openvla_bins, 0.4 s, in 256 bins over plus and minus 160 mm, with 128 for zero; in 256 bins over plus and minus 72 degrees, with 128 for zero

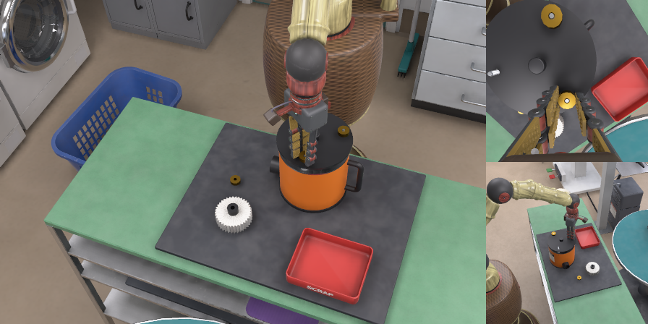R 140 -20 1348, 7 62 78, 50 65 -57, 25. Base. Camera 2124, -7 -63 -78

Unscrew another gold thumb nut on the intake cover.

128 128 128 124 91 83 68 128 128 128
